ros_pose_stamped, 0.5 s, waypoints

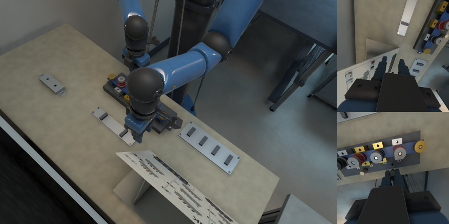R 259 -84 909, 0 0 -100, -25 -97 0, 14. L 520 80 1001, 0 0 -100, -99 16 0, 34. Base. Camera 787 203 1588, -53 -12 -84, -41 90 13
right_pose: {position: {x: 0.2591, y: -0.0840, z: 0.9088}, orientation: {x: 0.992, y: -0.128, z: 0.001, w: 0.001}}
right_gripper: {position: 0.0143}
left_pose: {position: {x: 0.5196, y: 0.0801, z: 1.0010}, orientation: {x: -0.647, y: 0.762, z: 0.000, w: 0.001}}
left_gripper: {position: 0.0344}
base: {forward: 0.0000, left: 0.0000, turn_left: 0.000}

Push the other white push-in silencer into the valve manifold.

right_pose: {position: {x: 0.2574, y: -0.0824, z: 0.8817}, orientation: {x: 0.992, y: -0.128, z: 0.001, w: -0.001}}
right_gripper: {position: 0.0073}
left_pose: {position: {x: 0.5196, y: 0.0800, z: 1.0010}, orientation: {x: -0.647, y: 0.762, z: 0.000, w: 0.001}}
